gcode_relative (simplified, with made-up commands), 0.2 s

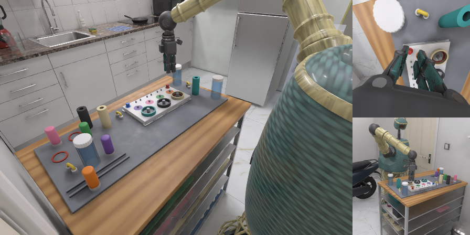R 764 -379 149, 0 0 -100, -85 53 0, 23. Base. Camera 168 403 546, 47 -65 -60, -82 -57 -2

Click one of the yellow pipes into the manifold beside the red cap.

G91 G1 X-5.5 Y-8.6 Z13.8 A0.1 B-0.2 C8.3 S23.5
